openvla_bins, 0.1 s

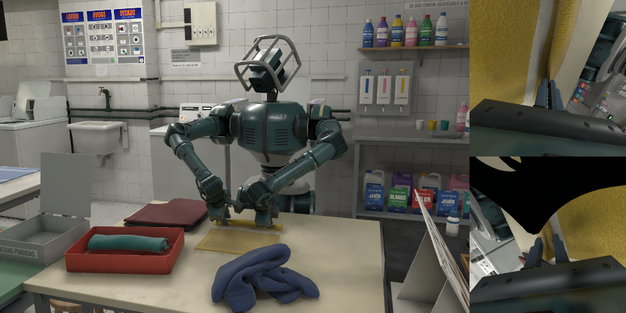R -30 227 1482, 22 63 74, -24 77 -59, 21. L 122 238 1453, 22 58 78, 21 -81 55, 4. Base. Camera 1397, -2 -98 -22

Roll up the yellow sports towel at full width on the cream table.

127 127 125 122 127 130 72 128 128 128 128 128 128 0 128 128 128
